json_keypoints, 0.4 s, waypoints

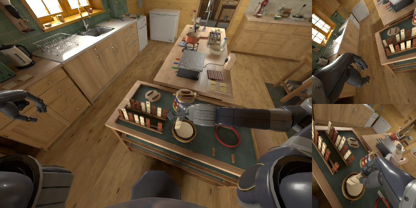R 407 -133 276, 0 0 -100, 100 9 1, 5, tips 15 37 124, 23 57 125, 6 56 126, -10 42 56, -22 41 51. L 313 434 453, 0 0 -100, -100 0 0, 23, tips 15 -28 124, 24 -66 125, 6 -65 125, -10 -40 66, -21 -39 59. Base. Head 0 52. Camera 109 0 772, 62 0 -78, 0 -100 0
{"right": {"points": [406.2, -132.9, 395.8, 394.5, -133.8, 275.8, 419.0, -131.6, 275.9], "thumb": [14.9, 36.7, 124.4], "index": [23.2, 56.6, 125.4], "middle": [5.8, 56.1, 125.5], "ring": [-10.0, 41.8, 56.5], "little": [-21.7, 41.3, 51.3]}, "left": {"points": [313.4, 433.9, 573.0, 291.6, 433.5, 453.0, 334.6, 433.5, 452.9], "thumb": [15.0, -27.7, 124.5], "index": [23.7, -66.0, 125.3], "middle": [6.0, -65.4, 125.0], "ring": [-9.8, -39.7, 65.8], "little": [-20.9, -38.8, 59.5]}, "base": [0.0, 0.0, 0.000], "head": [0.002, 0.900]}

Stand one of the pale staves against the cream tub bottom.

{"right": {"points": [368.7, -234.2, 385.1, 359.7, -237.2, 265.1, 378.7, -230.9, 265.2], "thumb": [16.0, 47.9, 121.0], "index": [22.1, 50.6, 123.4], "middle": [5.5, 50.5, 123.1], "ring": [-10.0, 43.7, 55.5], "little": [-20.9, 40.7, 51.8]}, "left": {"points": [312.8, 433.7, 573.3, 291.4, 433.5, 453.4, 334.0, 433.5, 453.3], "thumb": [15.1, -27.9, 124.5], "index": [22.9, -65.6, 125.5], "middle": [6.0, -65.3, 125.5], "ring": [-9.9, -39.8, 65.8], "little": [-21.4, -38.8, 60.1]}, "base": [-0.1, 0.1, 0.000]}
